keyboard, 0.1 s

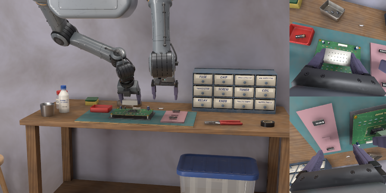R 98 386 2020, 6 92 38, -98 0 18, 94. L -69 413 2058, 10 78 62, 99 0 -16, 75. Base. Camera 1260, 0 19 98, 100 0 0

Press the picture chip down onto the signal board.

R> d16 r4 s5 i2 L> d2 f6 x10
